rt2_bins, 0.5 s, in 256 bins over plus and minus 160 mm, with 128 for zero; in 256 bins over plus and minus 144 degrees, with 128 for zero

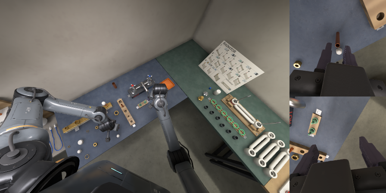R 462 33 231, 0 0 -100, 0 -100 0, 94. L 181 261 113, 0 0 -100, 16 -99 0, 28. Base. Head 22 69. Camera 212 21 945, 34 14 -93, 37 -93 0

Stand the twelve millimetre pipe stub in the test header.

0 128 128 128 128 128 128 0 129 128 117 128 128 128 178 128 128 128 128 128
